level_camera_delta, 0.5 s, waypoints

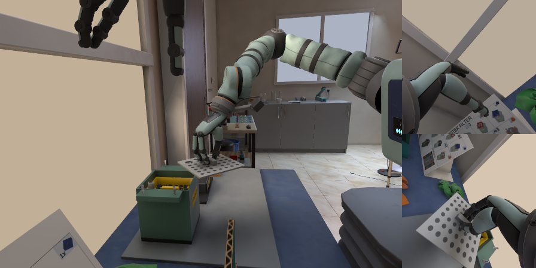R 13 187 561, 2 100 0, -88 1 -48, 7, tips 13 28 104, 20 47 105, 5 48 105. L -71 -32 275, -34 94 5, 93 34 -14, 81, tips 13 10 103, 18 -89 104, 3 -90 105. Base. Camera 413, -1 22 98, 100 4 0

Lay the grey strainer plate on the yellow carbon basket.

R415509539500420501493t501515495i498492497m500493497 L499500500 B500500500
